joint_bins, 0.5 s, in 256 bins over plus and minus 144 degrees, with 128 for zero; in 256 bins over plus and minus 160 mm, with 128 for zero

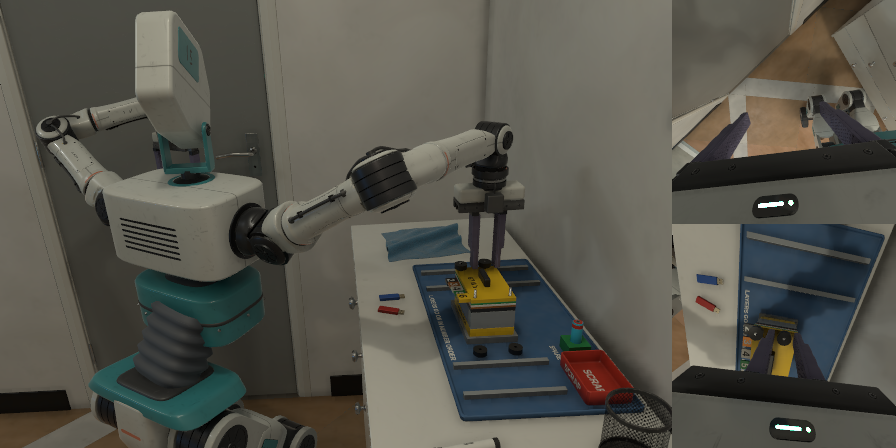R joints 24 123 -27 91 -59 91 -47, 287 -589 117, -1 0 -100, 55 -83 -1, 34. L joints -12 117 39 114 -55 100 -141, 334 338 158, 0 0 -100, 0 -100 0, 128. Torso joints 202. Base. Camera -716 -867 610, 79 50 -37, 52 -85 -6

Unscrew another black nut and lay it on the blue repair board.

121 136 124 128 137 120 177 68 128 128 128 128 128 128 128 255 129 128 128 128
